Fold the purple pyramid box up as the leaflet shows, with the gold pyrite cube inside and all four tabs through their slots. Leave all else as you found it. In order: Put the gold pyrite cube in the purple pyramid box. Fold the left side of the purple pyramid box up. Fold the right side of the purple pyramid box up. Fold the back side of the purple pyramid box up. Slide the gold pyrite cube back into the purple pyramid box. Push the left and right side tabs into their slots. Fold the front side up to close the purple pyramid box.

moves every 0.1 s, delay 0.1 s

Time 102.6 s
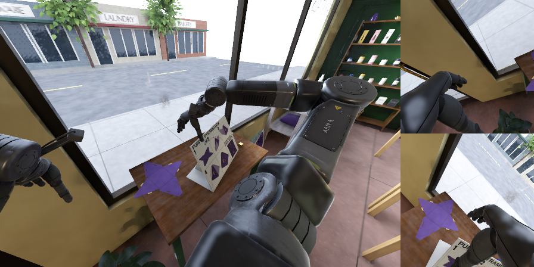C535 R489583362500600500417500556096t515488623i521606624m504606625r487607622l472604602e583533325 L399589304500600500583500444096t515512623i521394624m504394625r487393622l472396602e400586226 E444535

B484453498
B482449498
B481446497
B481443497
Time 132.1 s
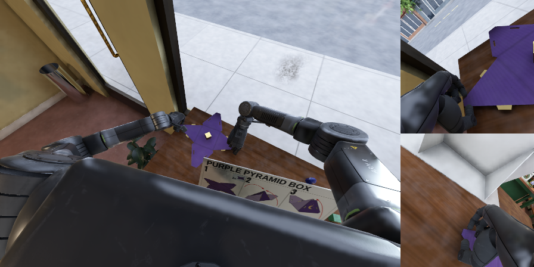C562 R546665315499600499461499408012t517528607i517566608m507544565r490541557l479541552e592584284 L471665348502600502462502408009t518470607i518436607m506456574r490460566l478461560e395601283 E515561

R498488499500501502500m500501499r500501499l500501499 L508490497498502499500t502495498i500502500
R496485501501501502500t500510496i502491496 L508487496498502498500
R495484502501501502500t500509496r500501499 L508486495e498494505
R493483502501501503500t499508496i501492496r500501499 L508484495499500498500
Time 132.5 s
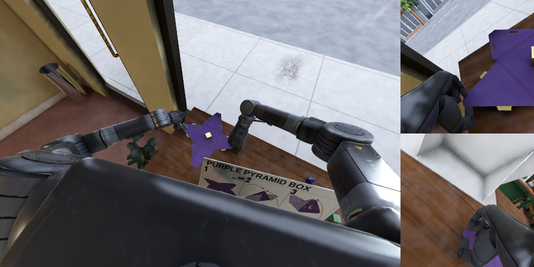C562 R546662315497600499461498408010t519530607i518565608m507545563r490542556l478542551e594583284 L472662347503600500460501408009t517470607i518436607m506456574r490460566l478461560e395600284 E515561

R492481503502500504500t498506497i500493497 L509482495499500497500
R490481504502500504500i500494497 L511482494498500497500t504495497
R489481504502501503500t499505498 L512482493498500497500
R487481505501501503500i501495498 L514482493498500497500
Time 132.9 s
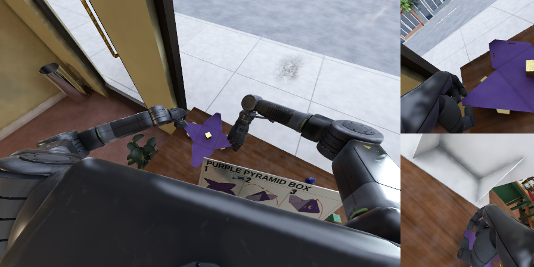C561 R544655316493600501461498408010t519530606i518564608m507545563r490543556l478542551e596580284 L475655346506600499460501408009t517470606i518436608m506456574r490460566l478461560e394598286 E515561

R485481506501502503500t499504499 L515482492498499497500i500503500
R484483507501508503500i501496498e501493502 L516484492497495498500
R484484507502515504500 L517486492496490498500
R484486506501519504500t499502499i500498499m500499501r500500501l501499501 L517487491497488498500t500500501i500500499
